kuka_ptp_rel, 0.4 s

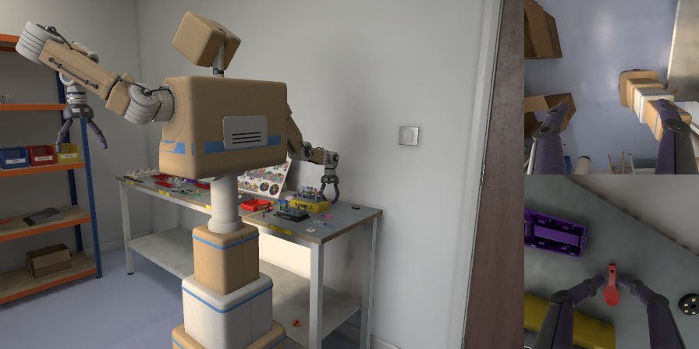R joints 5 39 85 44 12 -83 57, 47 -749 16, 0 0 -100, -90 -43 1, 19, tips 0 -18 146, 0 17 146. L joints 142 47 -124 114 -84 33 -122, 335 350 380, 0 0 -100, 0 -100 0, 126, tips 0 75 146, 0 -74 147. Torso joints 626. Base. Camera -927 744 501, 69 -70 -19, -71 -70 -1

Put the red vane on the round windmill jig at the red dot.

R: PTP_REL {A1 0.00, A2 0.02, A3 0.00, A4 -0.05, A5 -0.01, A6 0.02, A7 0.01}
R: GRIP(8.8)
R: SET_thumb({thumb_x 0.0, thumb_y 5.0, thumb_z -0.3})
R: SET_index({index_x 0.0, index_y -5.9, index_z -0.5})
